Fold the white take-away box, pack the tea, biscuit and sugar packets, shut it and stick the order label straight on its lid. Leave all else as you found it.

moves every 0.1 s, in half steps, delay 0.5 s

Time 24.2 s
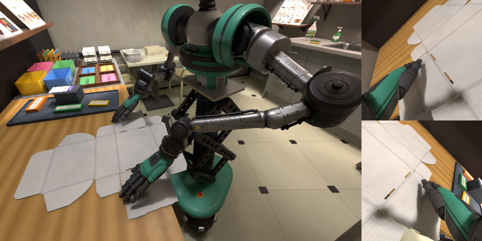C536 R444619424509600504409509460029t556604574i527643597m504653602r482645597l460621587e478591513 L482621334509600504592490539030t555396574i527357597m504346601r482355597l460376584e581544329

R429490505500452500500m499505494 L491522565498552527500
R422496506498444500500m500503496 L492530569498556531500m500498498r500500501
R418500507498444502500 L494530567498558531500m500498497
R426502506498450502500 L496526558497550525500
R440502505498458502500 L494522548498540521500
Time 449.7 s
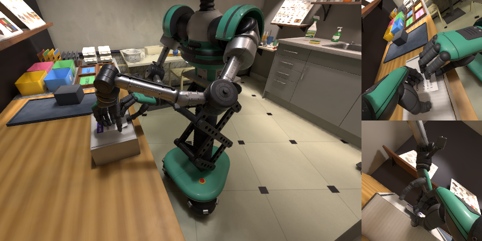C536 R446592388431557455453418468023t512526625i521564625m504564625r487565622l473567609e462588499 L440595377508599490566488426057t515490624i521417625m504417625r488416621l473414609e530562367

hold
R498500498 Lm499495501
hold
hold
R498502498 Li500501500m500496501
hold
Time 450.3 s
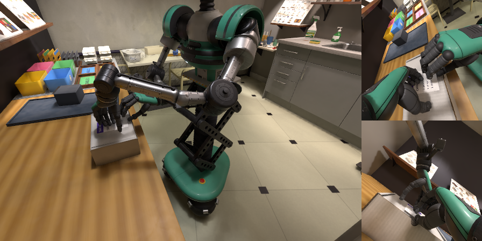C536 R448592388432557455453418468020t515529625i521564625m504564625r487565622l473567609e462588499 L440595377508599490566488426058t515490624i521416625m504417625r488416621l473414609e530562367

R498500498
R500498500 Li500501499
R504496501
R511496504
R516496507
R520494508 Li500500501
R522492510e502500500
R520492506
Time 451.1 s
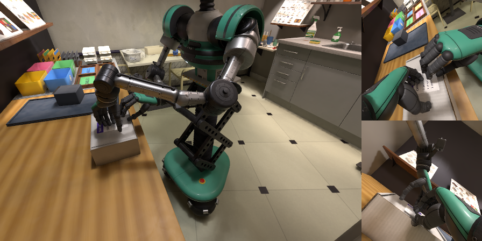C536 R447592388432557454453418468020t515529625i521564625m504564625r487565622l473567609e462588499 L440595377508599491566488426058t515490624i521416625m504417625r488416621l473414609e530562367

hold
hold
hold
R498492521503480497500t500497500i500503500m500502500r500502500l500503500 L500508498497502497500
R497484546505462495500m500503500r500503500 L499504496
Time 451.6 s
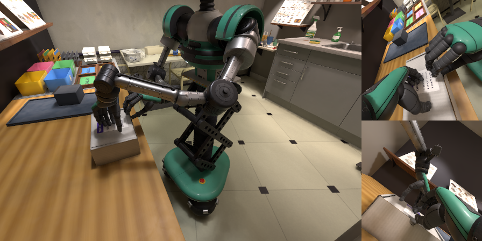C536 R452590390432557454453418468020t515529625i521564625m504564625r487565622l473567609e463589499 L440595377508599490566487426057t515490624i521417625m504417625r488416621l473414609e530562367

R492478561507454492500t500496499i500505500m500504500r500504500l500504500 L498500498
R491480561507454492500i500502500m500502500r500502500l500502500 L498494500
R487482566507454492500t500496500i500504500m500504500r500504500l500504500e433426618 L502490502
R481486574509458494500e442408623 L509486502m500501500
R472488582509460494500t500496500i500504500m500505500r500504500l500504500e458394628 L527488511m500503499
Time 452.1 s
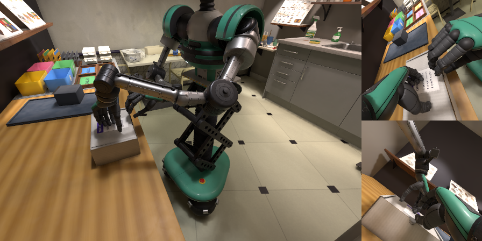C536 R454589392434558452454418465021t515529625i521564625m504565625r488565622l473567609e461588502 L440595377508599490565487425058t515490624i521417626m504416625r488416621l473414609e530561367

R466490589511462494500t500497500m500503500e478382629 L543494519m500503499
R463492594511464494500t500496500i500504500m500504500r500504500l500504500e498374623 L548502523m500502499
R465490587511468494500 L539502518
R477496556507478496500 L525510511
L511514504
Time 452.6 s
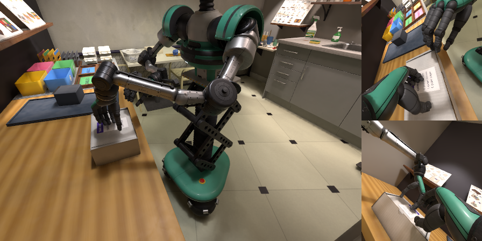C536 R452584408461565434468424444032t515523624i521570625m504570625r487571622l473573609e445573533 L440593377509599489565486425059t515490624i521417626m504413626r488416621l473414609e530561366

L504516499
L502516498
R498500500 L500512500
L500510500
Li500499500
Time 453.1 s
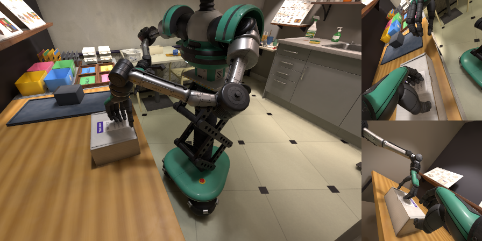C536 R446582429482571432483430431041t515519624i521575625m504575625r487576622l473578609e444545560 L450593382509599489565486425057t515490624i521417626m504417625r488416621l473414609e539564364

hold
L502510498
Li500498500m500500501
L502504498
L502496498i500497500
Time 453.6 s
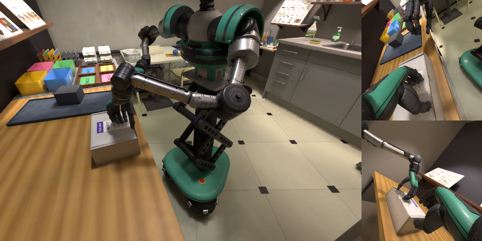C536 R445582430484572432484430430041t515519624i521575625m504575625r487576622l473578609e444544561 L450595382509599490565487425057t515490624i521418626m504417625r488416621l473414609e540565364

L500488498m500500501
L500484500i501500500
L500486502i500501500
Lm500500499
hold
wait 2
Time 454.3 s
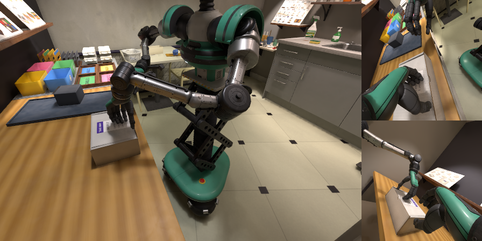C536 R445583429484572432484430430041t515519624i521575625m504575625r487576622l473578609e444544561 L451594382509599489565486425058t515490624i521416625m504417626r488416621l473414609e540564364

hold
R502500502
hold
hold
R500498500
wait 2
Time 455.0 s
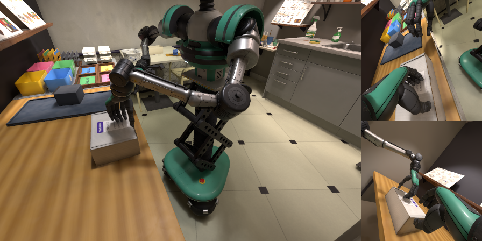C536 R445582429484572432484430430041t515519624i521575625m504575625r487576622l473578609e444544561 L451593382509599489565486425058t515490624i521417625m504417625r488416621l473414609e539564364

L493500506505512503500t501499500i500501500r500503500l500503500
L484500512509524506500t501494500i500503500m500501500r500506500l500506500
L479502515512528508500t500498500i500502500m500502500r500502500l500501500
L479502515514528507500t500495500i500505500m500505500r500505500l500504500
L479502515514528507500t500496500i500505500l500504500
L483502514512526508500i500505500m500505500l500504500
L490508508507516505500i500501500m500501500
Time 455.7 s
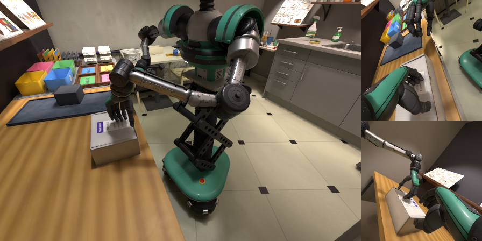C536 R445582430484572432484430430041t515519624i521575625m504575625r487576622l473578609e444544561 L450593382508599490563487423057t515489624i521417625m504417625r488417621l473415609e539564364

L497514503t500492499i500504500m500502500
L500518500t500499500i500501500m500501500
L500516500t500494499i500505499m500503500
L500512500t500503500i500499500m500501500
L500512500
